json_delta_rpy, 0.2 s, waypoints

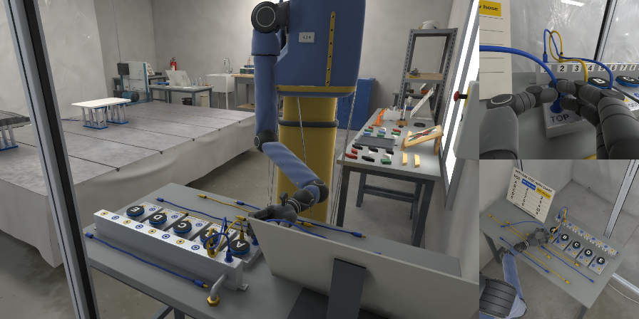R 814 -193 59, 81 -58 -10, -58 -81 0, 0, tips 0 -14 159, 15 5 160, -15 12 161. Base. Camera 1641 -108 605, -93 -15 -34, -16 99 0

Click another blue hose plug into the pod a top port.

{"arm": {"position": {"x": -0.3, "y": -0.7, "z": -2.5}, "rotation": {"roll": 0.0, "pitch": 0.1, "yaw": 0.0}, "thumb": {"thumb_x": 0.0, "thumb_y": 9.7, "thumb_z": -5.7}, "index": {"index_x": 0.0, "index_y": -6.1, "index_z": -4.7}, "middle": {"middle_x": 0.0, "middle_y": -10.0, "middle_z": -5.0}}}
